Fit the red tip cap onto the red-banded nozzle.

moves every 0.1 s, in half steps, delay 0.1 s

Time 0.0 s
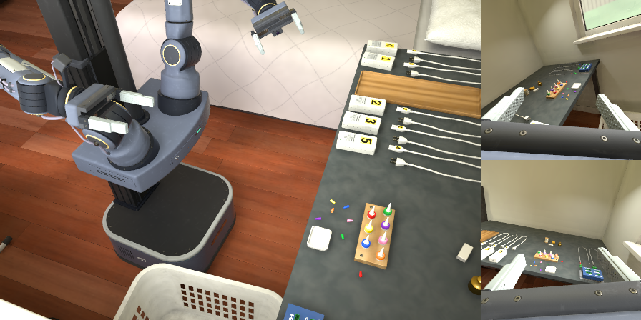C546 R443629406596508473475477406110e332632477 L522650503519511402409539486110e448607587

hold
R513502495
R532508486
R560518474501500501500
R584526464504500504500
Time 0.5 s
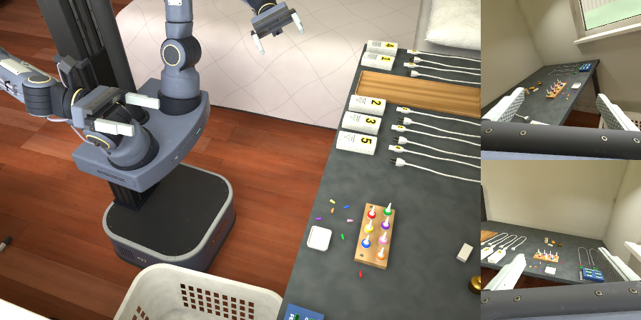C546 R450631404596508473476477406110e334629469 L522650503519511402409539486110e448607587

R596532459504500507500
R599536459505500510492
R599540459507500513500
R598540458509500514486
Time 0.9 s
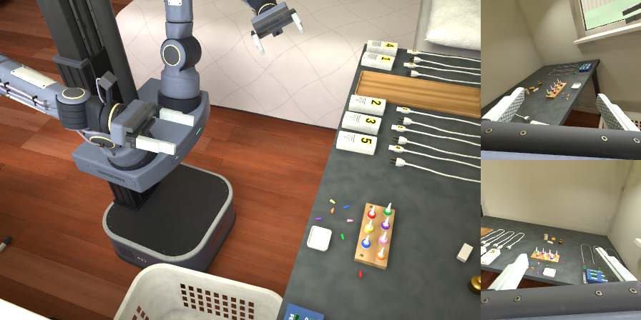C546 R470638395595516474478479405102e347620449 L523650502519511402409539486110e448607587

R596542459507500513500
R596546459507500513487
R592548461509500514500
R587546464509502514500
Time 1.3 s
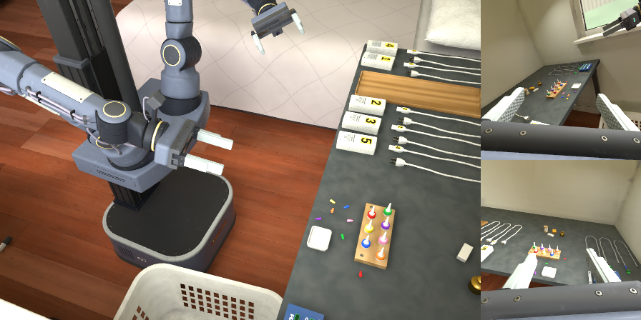C546 R491648387593527476480483403075e371611439 L523650502519511403409539486110e448607587

R581540464507502513486
R585542462506502511500e695472547
R588550459507502513487
R591556459509502514500 L499498501
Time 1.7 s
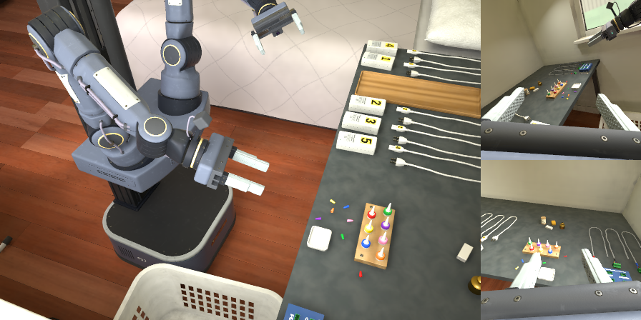C546 R509657380590537477481486403048e408605447 L523650503520511403409539486110e448607587

R589560461510502515487
R588562462510500515500
R584562464509500514489
R581564464510502515500e610570477
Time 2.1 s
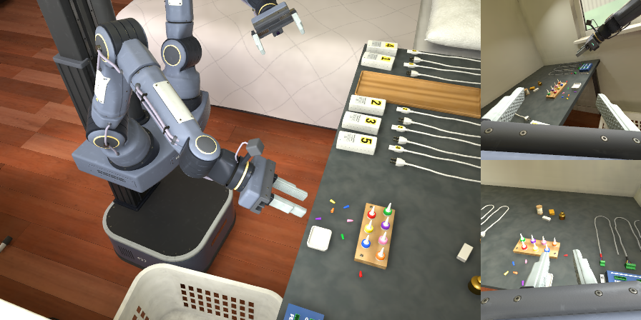C546 R528671372585548480482491402024e436615445 L523650503519511403409539486110e447607587

R581566464510504515500e605582476
R580570465510502518500
R574572465510502518500
R571576468511504521500
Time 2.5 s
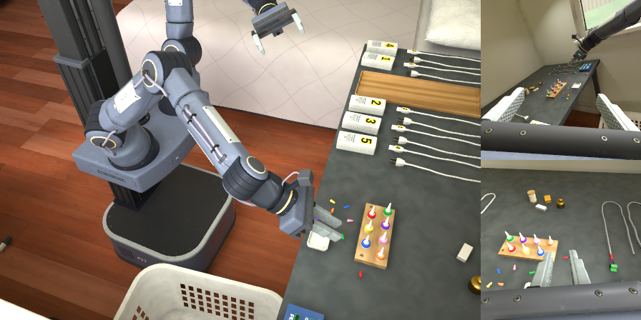C546 R545686366578561483482496402024e456633439 L523650503519511403409539486110e447607587

R566580471512504519500
R556580476508502515500
R539572479505502510500
R524560487
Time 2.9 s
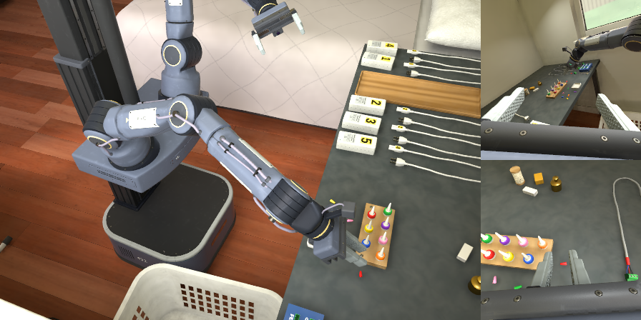C546 R557703361569571486481500402024e465656428 L523650503519511403409539486110e447607587

R511542494
R504518498
R500502500
R497498500
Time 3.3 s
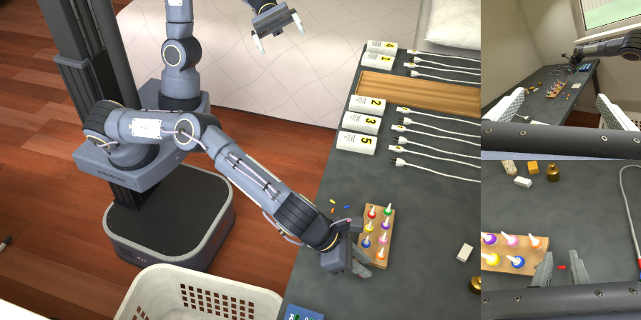C546 R559709360569571486480500402024e466661426 L523650503519511402409539486110e447607587

hold
hold
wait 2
R496496502
hold
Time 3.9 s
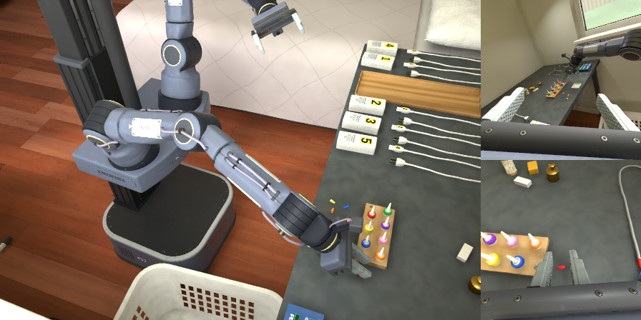C546 R559709360569571486480500402024e466660426 L523650503519511402409539486110e447607587

hold
hold
R496512502500502500500
R496524504
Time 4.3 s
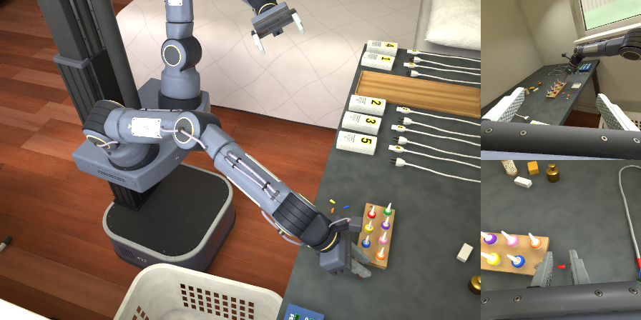C546 R558709360569571486480500402024e466660427 L523650503519511402409539486110e447607587

R496528504500502500500
R497524503500502500500
R499516501
R499510501
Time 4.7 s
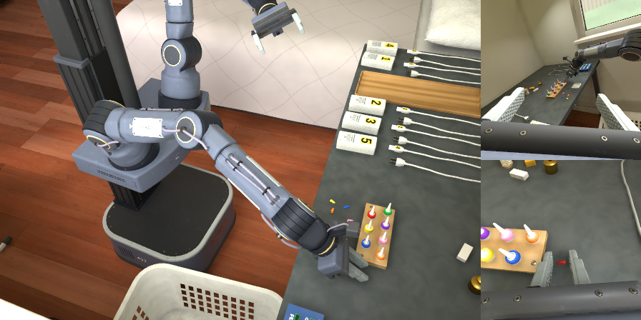C546 R558714361569571485479500402024e467661428 L523650503519511402409539486110e447607587

hold
hold
R499500501501500499497
R499500501501500499496
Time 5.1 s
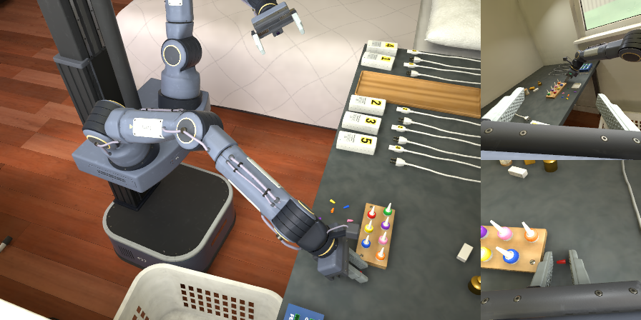C546 R558715361569571485479500402024e467661428 L523650503519511402409539486110e447607587

R497498500
Re504506504
R499498501500500500497
hold
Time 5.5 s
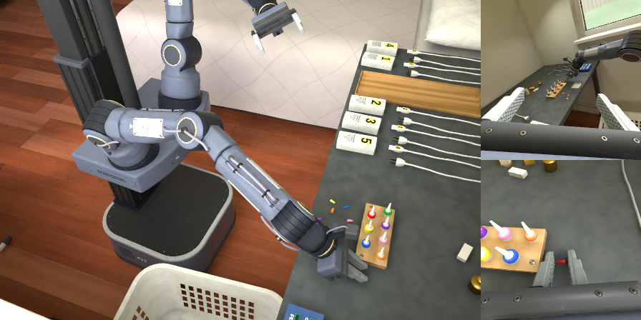C546 R558715361569571485479501402017e467661428 L523650503519511402409539486110e447607587

R499498501500500500497
hold
R497498500499500499497
hold
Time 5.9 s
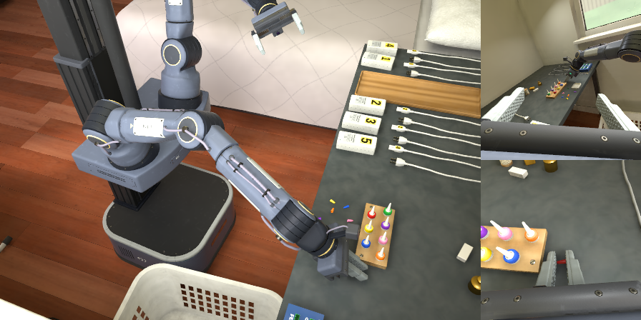C546 R558715361569570485479500402014e467661428 L523650503519511402409539486110e447607587

R499498501500500500500
R499498501
hold
hold
R490486502500496500500
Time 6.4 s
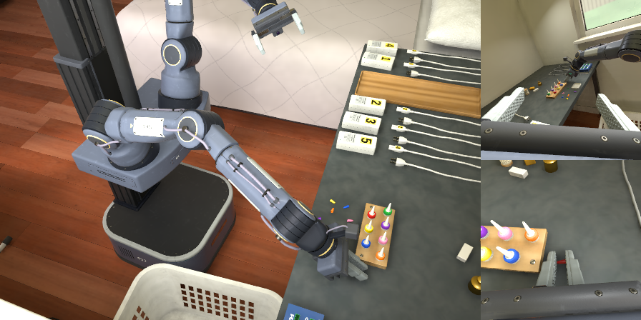C546 R558715361569571485479500402014e467661428 L523650503519511402409539486110e447607587

R480474503500492500500
R470470505500480500500
R465478505500470500500
R458488504500466500500
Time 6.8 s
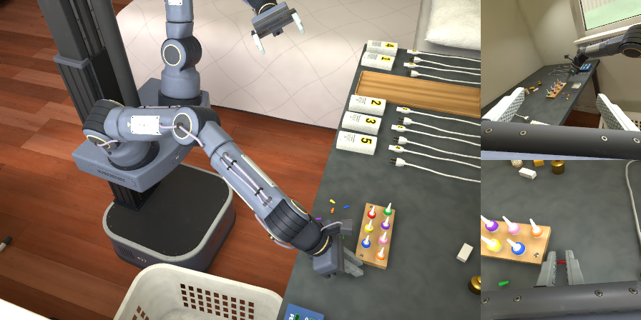C546 R553711361570571494491500400014e464656426 L523650503519511402409539486110e447607587

R455494507500466500500
R454500508500464500500
R455504507500466500500
R462510505500468500500
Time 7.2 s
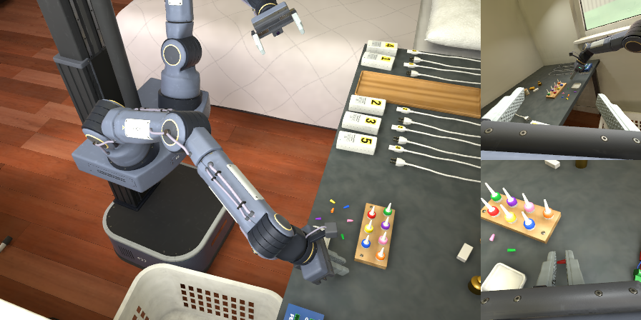C546 R544711362570571511516500401014e459656419 L523650503519511402409539486110e447607587

R469514507501474499500
R477520503500484500500
R486518503500494500500
R493512502
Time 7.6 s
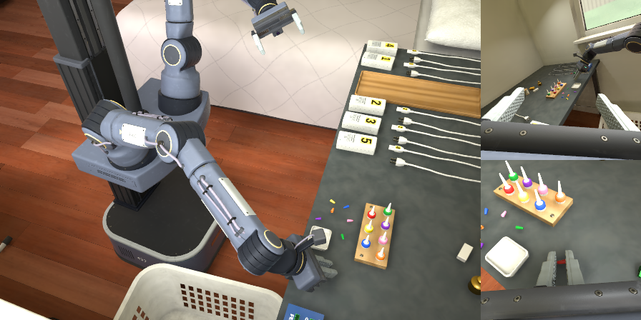C546 R539714363568571520528500404014e457658416 L523650502519511402409539486110e447607587

R496504502
R499500501
hold
R499498501500500500509
hold
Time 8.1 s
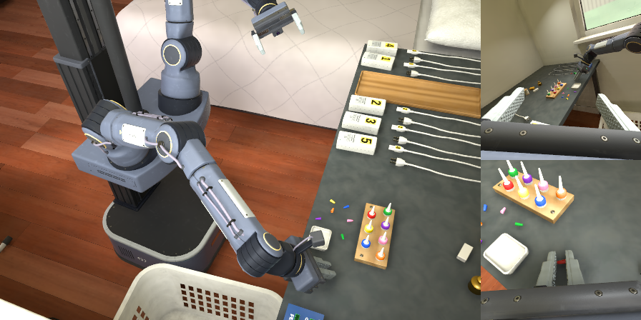C546 R539715363568571520528500404014e457658416 L523650502519511402409539486110e447607587

hold
hold
R499494501
R497480500497498500500
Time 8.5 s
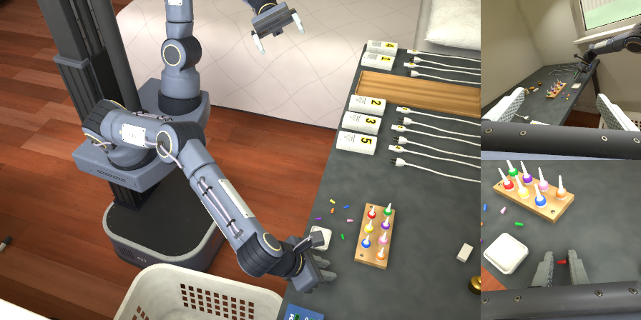C546 R539715363568571520528500404023e457658416 L523650502519511402409539486110e447607587

R497464500494496500500
R497464497483492503500
R497474497473486505500
R499486499466482507500e514486526
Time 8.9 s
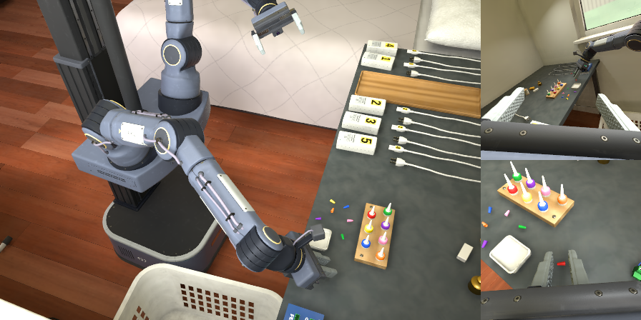C546 R539709362566573517532493406023e457654418 L523650502519511402409539486110e447607587

R497490497466482507500e515488528
R499492499466482507500
R497492497468482508497
R497492497468480511500
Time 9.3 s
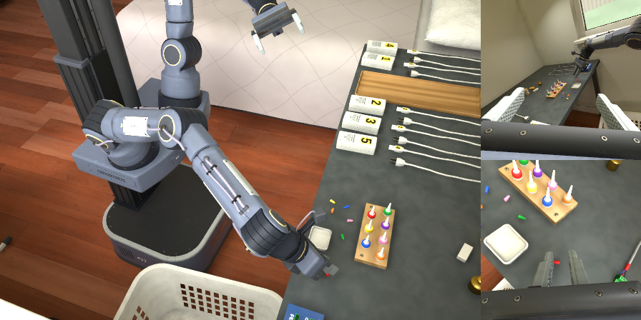C546 R539708362561579507545473415023e460651423 L523650502519511402409539486110e447607587

R496492499468480511496
R497494497469480512500
R497494497471480511497
R497496497471478514500
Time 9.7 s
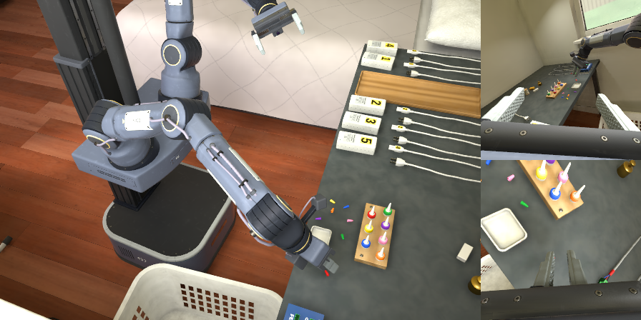C546 R538707361555584497559459430016e461650427 L523650503519511402409539486110e447607587

R496496499471478514500
R497498500472478515500
R497498500472478515500
R497498497474478516500
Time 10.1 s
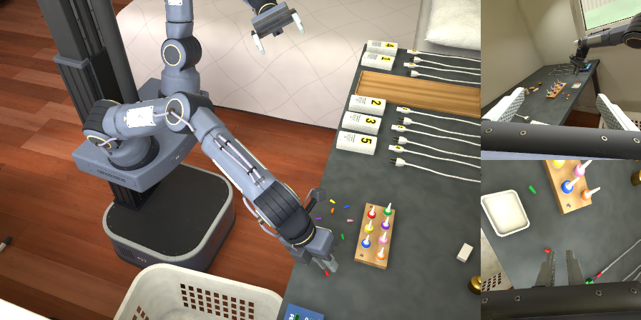C546 R538706361548587488573453450016e463649431 L523650503519511402409539486110e447607587

R499498499474478516500
R499498499474478519500
R497498500474478519500
R497500500475478521500
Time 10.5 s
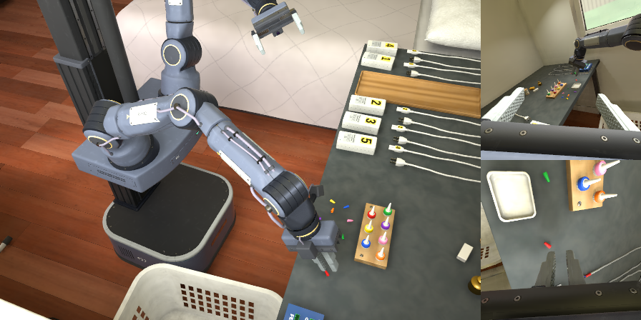C546 R538706360540589478585455472016e466650435 L523650503519511402409539486110e447607587

R499500499477478519500e516518518
R500500500478476520500
R500500500478476523500
R497500500478478523500
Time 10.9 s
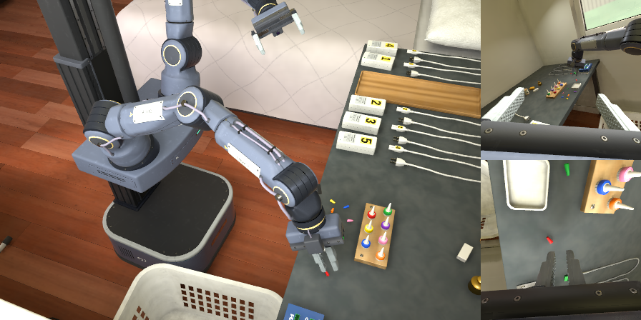C546 R538706360532589468593465493016e468653438 L523650503519511402409538486110e447607587

R497502500478478523500
R497502500481478523500
R500502500482476525500
R500502500484478523500
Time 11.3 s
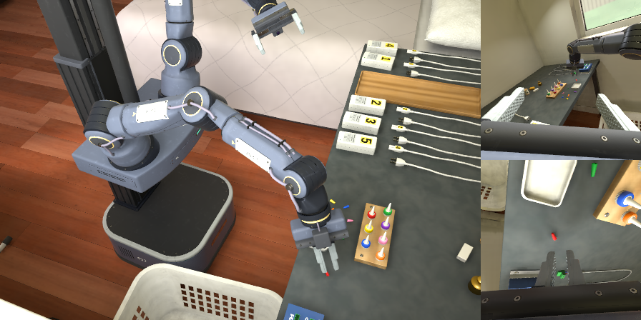C546 R538707360522589459597481513016e471656440 L523650503519511402409539486110e447607587

R499502501485482522500
R499504501488486519500
R497504500492490514500
R497502500496494507500
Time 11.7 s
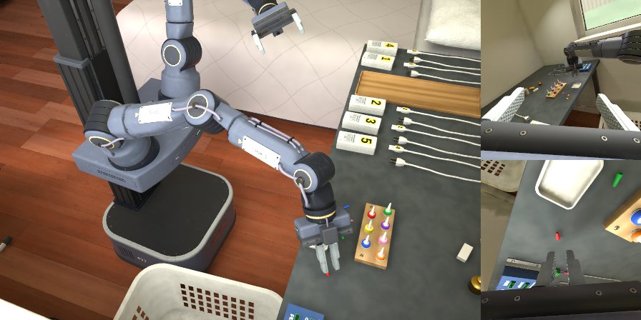C546 R538708360515587453596498527016e472659441 L523650503519511402409539486110e447607587

R497500500
hold
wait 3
R497512500500498500500
R497526500
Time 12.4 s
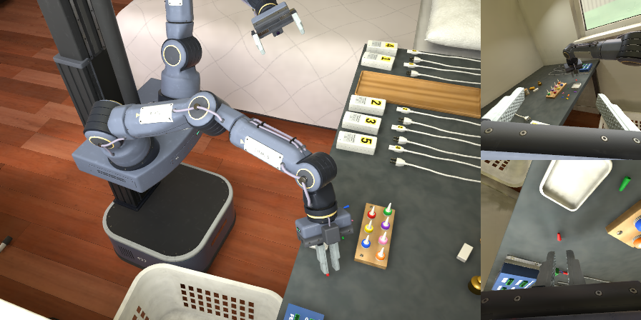C546 R538708360514587452596500528016e472659441 L523650503519511402409539486110e447607587

R499532499500498500500
R500526500
R497518500
R497512500
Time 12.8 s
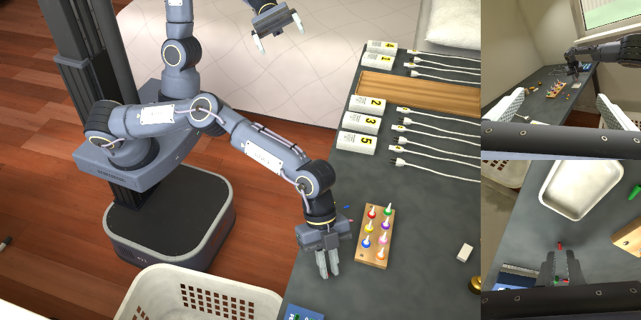C546 R538715360515587452596500529016e473661442 L523650503519511402409539486110e447607587

hold
hold
R499498501
R499498501500498500497
hold
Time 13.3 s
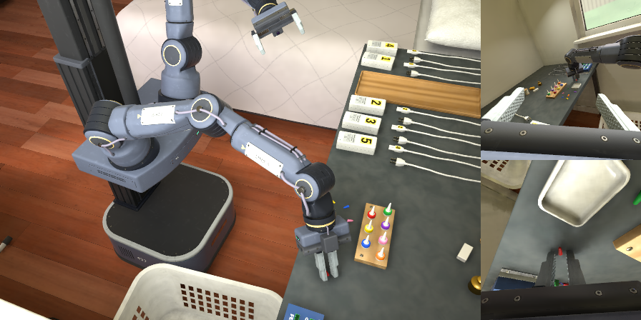C546 R538716360515587452596500530016e473661442 L523650503519511402409539486110e447607587

hold
hold
hold
R497498500500502500497
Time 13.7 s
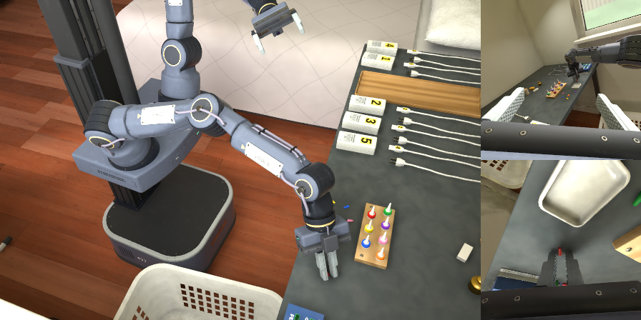C546 R538716360515587453595500530013e473661442 L523650503519511402409539486110e447607587

hold
R497500500500500500497
hold
hold
